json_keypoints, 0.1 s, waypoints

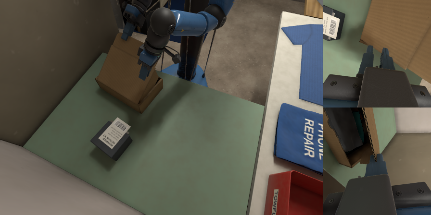R 416 -168 211, 82 -12 -55, 55 -8 83, 2. L 556 6 195, 25 -27 -93, -97 -3 -25, 18. Base. Camera 897 267 702, -41 -23 -88, -44 90 -2
{"right": {"points": [316.9, -153.5, 277.7, 409.8, -167.4, 202.3, 421.7, -169.1, 220.4]}, "left": {"points": [525.9, 39.1, 307.0, 537.5, 5.8, 190.7, 574.4, 7.1, 200.3]}, "base": [0.0, 0.0, 0.000]}

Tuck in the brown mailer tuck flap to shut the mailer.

{"right": {"points": [317.3, -153.8, 277.3, 410.6, -167.5, 202.4, 421.7, -169.1, 219.3]}, "left": {"points": [555.4, -8.6, 308.2, 549.1, -39.5, 190.9, 586.9, -42.3, 195.8]}, "base": [-0.5, 0.0, 0.000]}
